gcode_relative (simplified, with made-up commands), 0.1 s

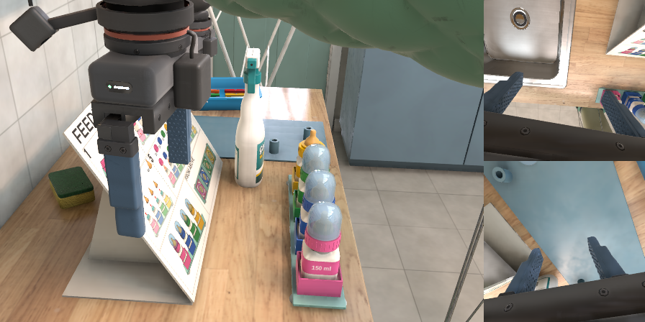R 796 -144 1045, -1 0 -100, -17 -99 0, 64. L 633 526 1208, 0 0 -100, 0 -100 0, 110. Base. Camera 491 874 1430, 17 -86 -48, -98 -20 2

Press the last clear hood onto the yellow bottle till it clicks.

T1 G91 G1 X24.0 Y0.9 Z-2.6
